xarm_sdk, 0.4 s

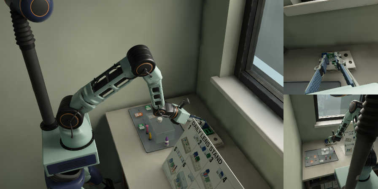R 648 59 110, 81 7 -58, 15 -98 10, 28. Base. Camera 63 -978 1110, 22 79 -58, 96 -29 -4
arm.set_servo_cartesian([648.2, 58.6, 110.4, 170.0, -53.9, 17.0])
arm.set_gripper_position(171)
base.move(0.0, 0.0, 0.0)

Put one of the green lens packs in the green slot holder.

arm.set_servo_cartesian([687.6, 43.8, 89.5, 179.2, -62.7, 2.5])
arm.set_gripper_position(124)
base.move(-0.1, 0.0, 0.0)
